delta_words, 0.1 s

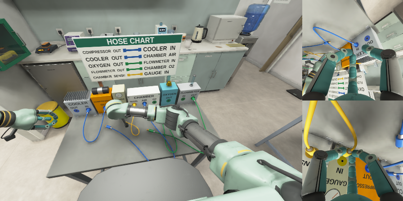R -208 579 457, -18 82 54, -98 -11 -15, 8, tips 0 -25 145, 5 2 147, -5 1 147. L -494 455 320, 21 80 56, -97 13 19, 18, tips 0 34 147, 8 -4 147, -8 -4 147. Base. Camera 1484, 0 70 71, 100 0 0

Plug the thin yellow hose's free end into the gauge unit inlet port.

R left 6 up 13 away 14 tipaway 2 ccw 1 open 16t500521491i472484476m529485476 L right 0 close 1t500501499i500500499m500500499 B500500500
